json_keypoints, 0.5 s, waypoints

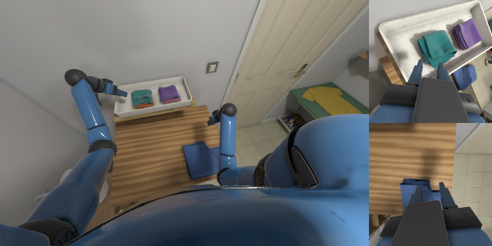R 491 -316 1062, 34 6 -94, 17 -99 0, 45. L 708 198 1243, 35 -47 -81, -59 -78 20, 38. Base. Camera 98 -18 1750, 53 -14 -84, -26 -97 0
{"right": {"points": [451.0, -322.8, 1175.2, 486.0, -284.3, 1062.4, 497.0, -347.9, 1062.5]}, "left": {"points": [665.8, 254.0, 1339.9, 691.1, 175.1, 1248.3, 725.4, 220.8, 1237.0]}, "base": [0.0, 0.0, 0.000]}

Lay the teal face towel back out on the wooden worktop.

{"right": {"points": [451.0, -323.0, 1175.2, 486.0, -284.4, 1062.3, 497.0, -348.0, 1062.5]}, "left": {"points": [641.1, 207.7, 1337.7, 675.9, 157.9, 1230.6, 718.1, 191.1, 1243.1]}, "base": [0.0, 0.1, 0.000]}
